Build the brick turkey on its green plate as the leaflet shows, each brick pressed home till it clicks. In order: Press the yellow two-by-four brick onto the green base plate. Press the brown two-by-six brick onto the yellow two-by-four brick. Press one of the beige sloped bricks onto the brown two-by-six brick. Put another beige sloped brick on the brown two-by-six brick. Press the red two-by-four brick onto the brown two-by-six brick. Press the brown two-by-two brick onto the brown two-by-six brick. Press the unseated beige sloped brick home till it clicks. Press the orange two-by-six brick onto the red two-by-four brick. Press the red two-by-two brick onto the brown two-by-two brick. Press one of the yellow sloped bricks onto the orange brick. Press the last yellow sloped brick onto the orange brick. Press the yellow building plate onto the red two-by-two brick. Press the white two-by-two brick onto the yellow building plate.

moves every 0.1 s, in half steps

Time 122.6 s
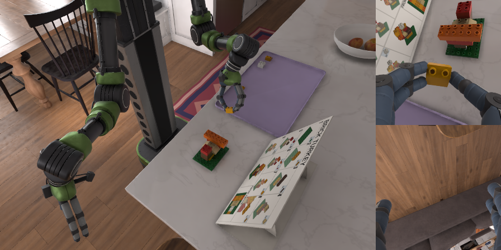C550 R403670308496588452569468436126t500425646i512574647m488574647e422646405 L528679416500573431416538539026t500522645i512479647m488478646e506659522

L460492469530434547500
L462494459530430543500
L460498456528426539500t500488496i500512496m500510497
L461498453527422533500t500491497i500510497m500508498
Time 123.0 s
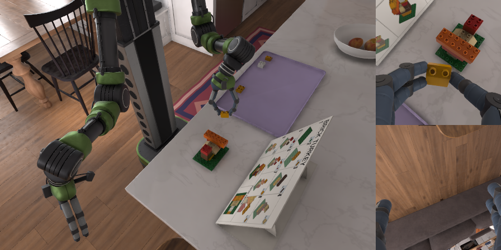C550 R403670309496588452569468436126t500425646i512574647m488574647e422646405 L522678410505585447400509505026t500522645i512479647m488478646e507657515

L460500451524420528500t500490497
L460500451521418522500t500488496i500512496m500510497
L460504451521418518500t500486495i500513496m500511497
L461506453524420514500t500485495
